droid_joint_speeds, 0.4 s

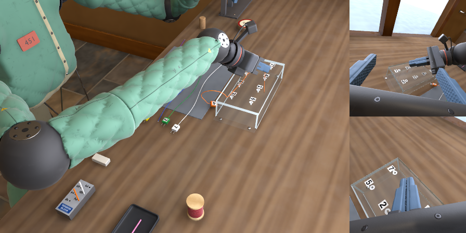R joints 96 28 -97 105 55 -42 -143, 838 138 92, 56 58 -58, 80 -58 19, 0. L joints 32 50 -5 123 -100 56 2, 745 304 219, 69 -69 -22, -68 -72 12, 110. Torso joints 462. Camera 972 -716 709, -33 65 -69, 91 40 -5

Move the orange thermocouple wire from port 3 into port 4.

[0.00, -0.01, -0.03, 0.00, -0.05, -0.03, -0.01, 1.00, 0.00, 0.00, 0.00, 0.00, 0.00, 0.00, 0.00, 0.00, 0.000]
